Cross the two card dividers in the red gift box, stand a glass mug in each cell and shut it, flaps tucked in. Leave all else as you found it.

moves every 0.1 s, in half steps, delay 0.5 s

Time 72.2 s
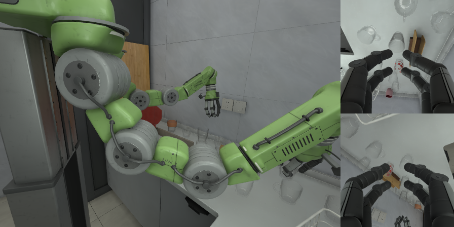C515 R600563358517587547405527485024t518480647i518520647m482520647r482480647e525551333 L572559483515596476570507571017t518516646i518484647m482484647r482516647e500530465

hold
hold
hold
hold
hold
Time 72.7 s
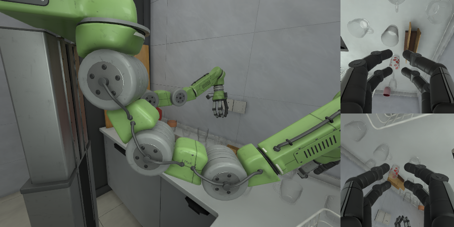C515 R609563357517587547405527486024t518480647i518520647m482520647r482480647e534551332 L582559483515596476571507570017t518516646i518484647m482484647r482516647e509530465

R497506500e503506500 L497504500e503506500
R496518498e503520500 L494516499e503520500
R496532498e503534500 L494532499e503534500
R497542500e503542500 L497544500e504546502
R498552501e501550502 L497554500e503554500
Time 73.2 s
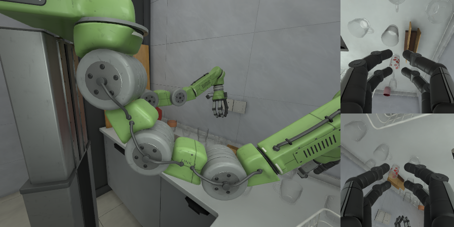C515 R609563357517587547405527486024t518480647i518520647m482520647r482480647e534551332 L582559483515596476571507570017t518516646i518484647m482484647r482516647e510530465

R498550501e503550500 L497550500e503552500
R497544500e503546500 L497546500e503548500
R496538498e503542500 L497538500e503542500
R494540499e503542500 L496538498e503542500
R496538501e503540500 L496538498e503540500
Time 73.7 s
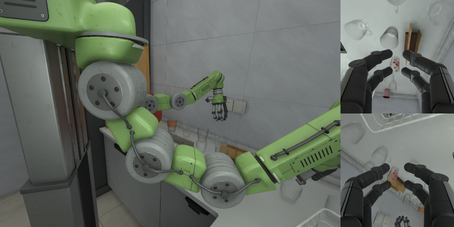C515 R609569357517587547405527486024t518480647i518520647m482520647r482480647e534558332 L582565483515596476571507570017t518516646i518484647m482484647r482516647e510537465

R497536500e503538500 L496538498e503538500
R497536500e503536500 L497536500e503538500
R497534500e503536500 L497532500e504536502
R497522500e508530501 L496522501e504528502
R497508500e509516499
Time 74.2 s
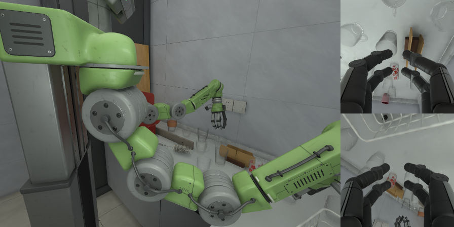C515 R609582357517587547405527486024t518480647i518520647m482520647r482480647e534571332 L582578483515596476571507570017t518516646i518484647m482484647r482516647e510550465

R497500500e504502499 L496500498
Re503498500
hold
hold
L510516503498500501500i500501500m500501500r500499500
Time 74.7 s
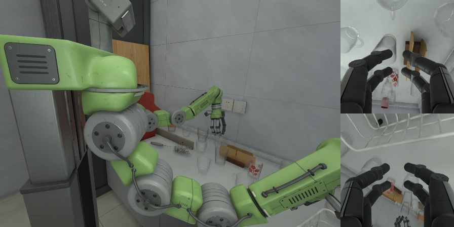C515 R609593357517587547405527486024t518480647i518520647m482520647r482480647e534581332 L582589483515596476571507570017t518516646i518484647m482484647r482516647e510560465

L523534505t500496499i500506498m500506498r500494498
L536552509497502502500t500499500i500501500m500501500r500499500e530498511
L543562511497502502500e529478509
R497498500e503498500 L537558508498502501500e527480507
L528550502500500500500
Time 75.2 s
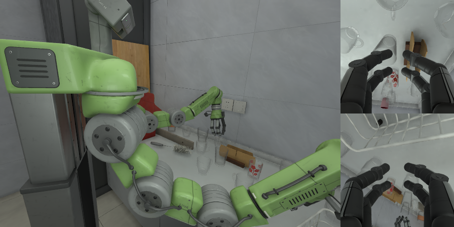C515 R609593357517587547405527486024t518480647i518520647m482520647r482480647e534581332 L582589483515596476571507570017t518516646i518484647m482484647r482516647e510560465

L517544496
L508542494
L504540492
L504532492
L501518494
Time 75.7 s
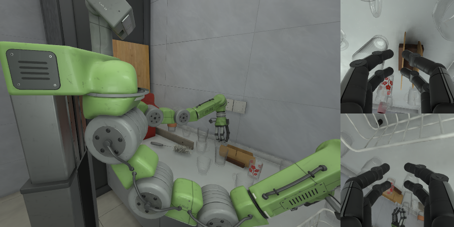C515 R609593357517587547405527486024t518480647i518520647m482520647r482480647e534581332 L592603485511595472571512569014t518515646i518485647m482485647r482514647e516558468

L499504498
hold
Lt500498500i500503500m500503500r500497500
Lt500496500i500505500m500505500r500495500
Lt500496500i500505500m500505500r500495500
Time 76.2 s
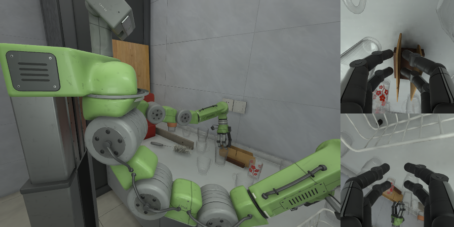C515 R609593357517587547405527486024t518480647i518520647m482520647r482480647e534581332 L595614483511595472571512569014t518515646i518485647m482485647r482515647e518558467

Lt500496500i500505500m500505500r500495500
Lt500496500i500505500m500505500r500495500
Lt500496500i500506500m500506500r500494500
Lt500496500m500501499r500499499
Lt500498499i500504498m500505498r500495498
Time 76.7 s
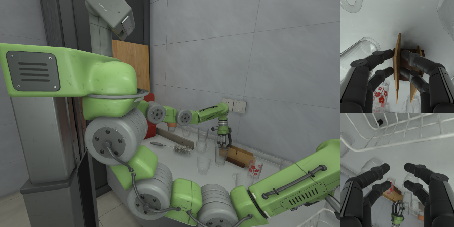C515 R609593357517587547405527486024t518480647i518520647m482520647r482480647e534581332 L596615483511595473571511569010t518513646i518487647m482487647r482512647e518558467

Lt500496498i500508496m500508496r500491496
hold
Lt500496498r500492497
Li500507497
hold
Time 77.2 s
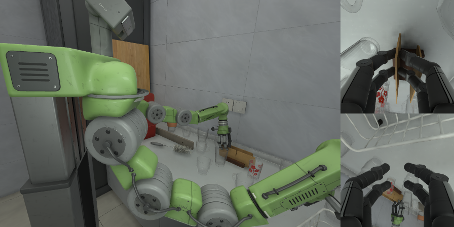C515 R609593357517587547405527486024t518480647i518520647m482520647r482480647e534581332 L596615483512595473571511569000t518509647i518492648m482492648r482508648e518558467

L493498497
hold
hold
hold
R512498504 L494484499
R529498509e523482505 L494472499
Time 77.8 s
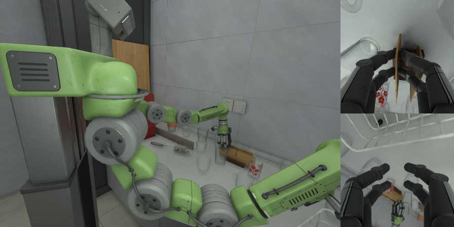C515 R609593357517587547405527486024t518480647i518520647m482520647r482480647e534581332 L596615483512595473571511569000t518508646i518493647m482492647r482507647e518558467

R545498512 L496466498
R556498517 L496464498
R557498518 L496464498498502501500
R553496516499500498500 L494462499
R544496513 L493450497
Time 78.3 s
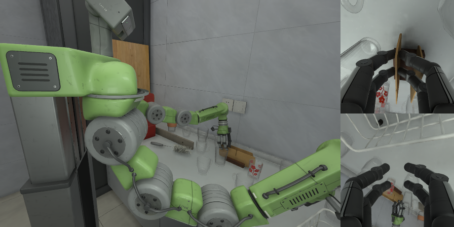C515 R610593357517587547405527486024t518480647i518520647m482520647r482480647e535581332 L595615483511595473571511569000t518508646i518493647m482492647r482508647e518559467

R529496509 L489436495
R512498504500500497500 L479420491e499484498
L465416488
R497496500 L450428489
Re501500502 L440448489e463480489
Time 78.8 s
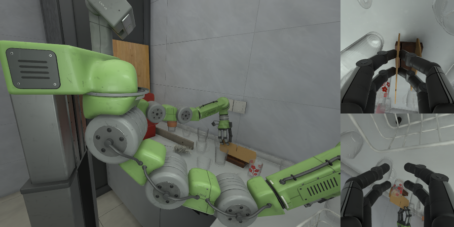C515 R625593362516587547404526485024t518480647i518520647m482520647r482480647e545572334 L595605483511595472572512569000t518508646i518493647m482492647r482507647e519554467

Re503502500 L447466488498500501500e462476488
Re503502500 L460476492e471476491
L477488495e489486498
Le501494502
hold
